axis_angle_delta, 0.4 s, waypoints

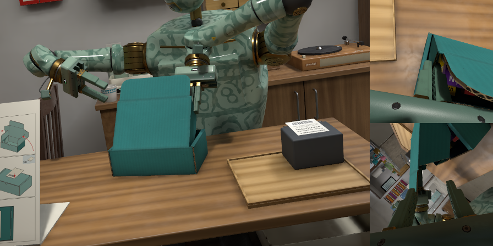R 499 -183 1044, 2 88 -48, -51 -40 -76, 46. L 500 76 983, 68 5 -73, 10 -99 3, 2. Base. Camera 1665 470 1300, -90 -33 -28, -30 94 -13

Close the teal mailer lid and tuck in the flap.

right position: 0.4 1.9 0.5; rotation: 0.78 0.62 -0.05 31.1
left position: 0.0 0.1 -0.2; rotation: -0.24 0.94 0.25 0.7; gripper: 0.0
base: 0.0 0.0 0.0
